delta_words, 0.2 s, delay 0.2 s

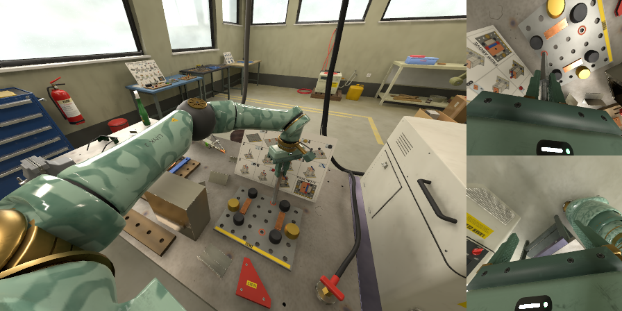R 505 355 -192, -1 100 -1, -85 -1 -53, 110. L 180 408 433, 0 100 0, -95 0 -30, 17. Base. Head 33 37. Camera 607, 0 60 80, 100 0 0

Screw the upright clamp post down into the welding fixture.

R right 0 L left 1 down 1 away 1 cw 3 close 7 B500500500
